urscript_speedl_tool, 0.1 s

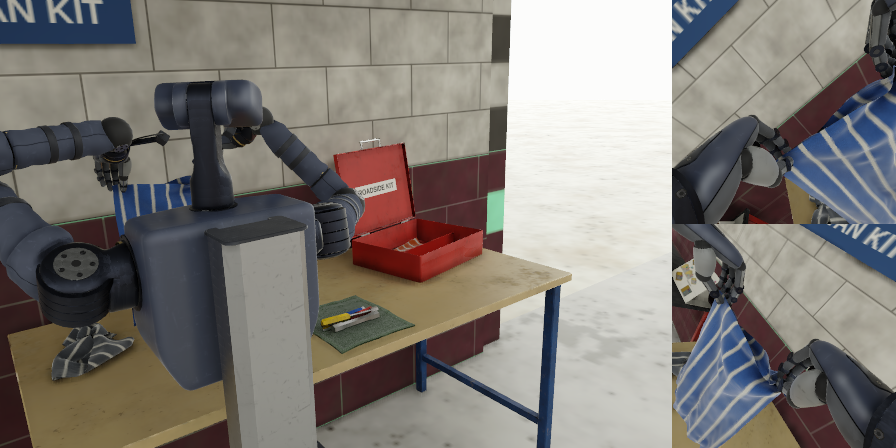R -363 227 1438, -36 93 13, -87 -38 32, 0, tips 16 48 121, 23 58 126, 4 52 124, -12 50 121, -27 52 109. L -536 228 1313, -18 92 34, 42 38 -83, 0, tips 16 -43 122, 21 -58 125, 4 -55 124, -12 -52 121, -27 -54 110. Base. Camera 697, -1 25 97, 100 4 0

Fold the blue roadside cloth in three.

speedl(in_tool([-0.107, -0.029, -0.012, 0.00, 0.00, 0.00]), a=5) # right
rq_move(255) # right
set_thumb([0.000, 0.000, 0.000]) # right
set_index([0.000, 0.000, 0.000]) # right
set_middle([0.000, 0.000, 0.000]) # right
set_ring([0.000, 0.000, 0.000]) # right
set_little([0.000, 0.000, 0.000]) # right
speedl(in_tool([0.101, -0.047, 0.019, 0.00, 0.00, 0.00]), a=5) # left
rq_move(255) # left
set_thumb([0.000, 0.000, 0.000]) # left
set_index([0.000, 0.000, 0.000]) # left
set_middle([0.000, 0.000, 0.000]) # left
set_ring([0.000, 0.000, 0.000]) # left
set_little([0.000, 0.000, 0.000]) # left
set_base([0.000, 0.000, 0.00])
